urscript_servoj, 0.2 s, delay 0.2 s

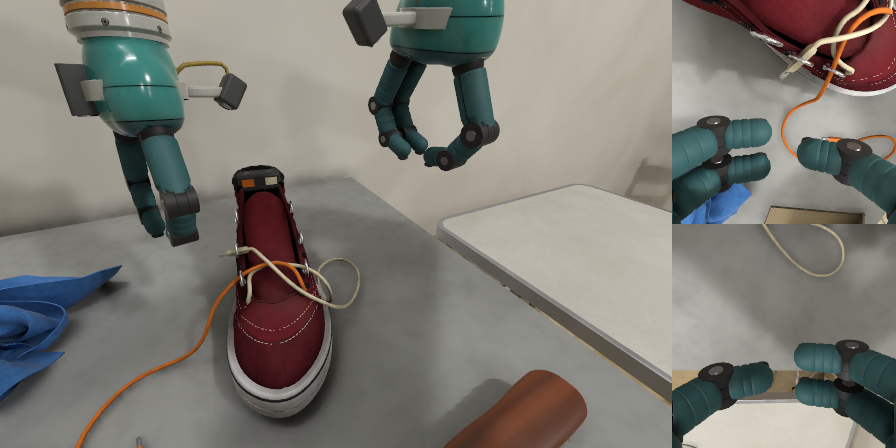R joints 88 58 -71 109 86 -88 50, 456 -159 967, 11 -4 -99, 94 33 9, 12, tips 0 -15 129, 12 14 130, -12 14 130. L joints 113 40 -110 91 120 -64 87, 440 73 919, -15 -1 -99, -88 -46 14, 14, tips 0 16 130, 12 -15 131, -12 -15 131. Torso joints 480. Base. Head -12 30. Camera 196 -19 1059, 85 -18 -50, -21 -98 0
servoj([1.5421, 1.0131, -1.2423, 1.8992, 1.5003, -1.5353, 0.8778]) # right
rq_move(232) # right
set_thumb([0.000, -0.015, 0.129]) # right
set_index([0.012, 0.014, 0.130]) # right
set_middle([-0.012, 0.014, 0.130]) # right
servoj([1.9719, 0.7042, -1.9253, 1.5947, 2.0966, -1.1172, 1.5182]) # left
rq_move(226) # left
set_thumb([0.000, 0.016, 0.130]) # left
set_index([0.012, -0.015, 0.131]) # left
set_middle([-0.012, -0.015, 0.131]) # left
set_torso([0.480])
set_base([0.000, 0.000, 0.0000])
set_head([-0.2091, 0.5262])

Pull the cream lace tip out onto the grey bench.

servoj([1.5004, 1.1043, -1.2155, 1.8809, 1.5390, -1.4940, 0.4940]) # right
servoj([1.9208, 0.5979, -1.8971, 1.4589, 2.1218, -1.1448, 1.4681]) # left
set_thumb([0.000, 0.017, 0.130]) # left
set_index([0.012, -0.014, 0.131]) # left
set_middle([-0.012, -0.015, 0.130]) # left
set_base([0.000, 0.000, -0.0003])
